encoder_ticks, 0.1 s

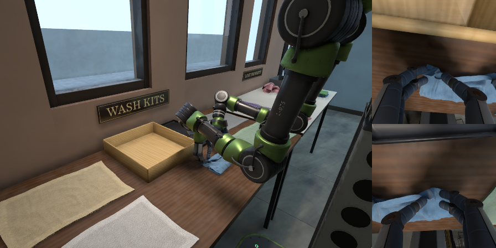R joints -11 4 97 45 -106 118, 407 -74 31, -34 0 -94, 2 -100 0, 22, tips 0 -22 145, 12 18 146, -12 17 146. L joints -11 2 101 43 -103 117, 409 78 30, -26 0 -97, 1 -100 0, 25, tips 0 22 145, 12 -21 146, -12 -18 146. Torso joints 643. Base. Camera -16 749 546, 58 -71 -41, -76 -64 4
1924,2098,3147,2559,841,3393,22,0,-22,145,12,18,146,-12,17,146,1928,2066,3194,2540,877,3374,25,0,22,145,12,-21,146,-12,-18,146,643,0,0,2048

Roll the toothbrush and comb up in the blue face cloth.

1930,2104,3150,2561,831,3395,37,0,-27,146,12,27,147,-12,26,147,1935,2071,3198,2542,865,3376,37,0,27,146,12,-26,147,-12,-26,146,643,0,0,2048
